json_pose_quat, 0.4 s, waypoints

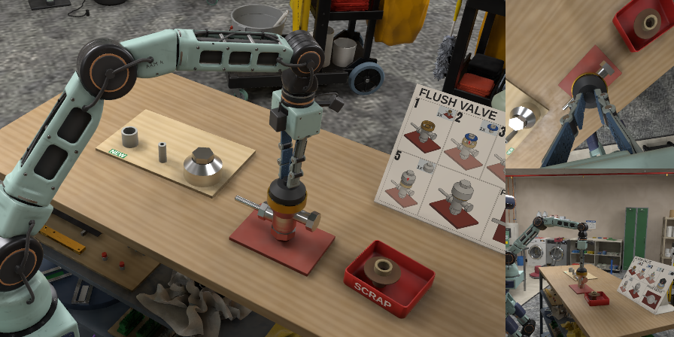R 593 -126 195, 0 0 -100, -22 -98 0, 22. Base. Camera -177 -844 1038, 53 57 -62, 76 -65 5
{"arm": {"position": [0.593, -0.126, 0.195], "rotation": [0.002, 0.994, -0.109, -0.002], "gripper": 0.022}, "base": [0.000, 0.000, 0.000]}

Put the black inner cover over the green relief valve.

{"arm": {"position": [0.593, -0.126, 0.189], "rotation": [0.002, 0.994, -0.108, -0.002], "gripper": 0.014}}
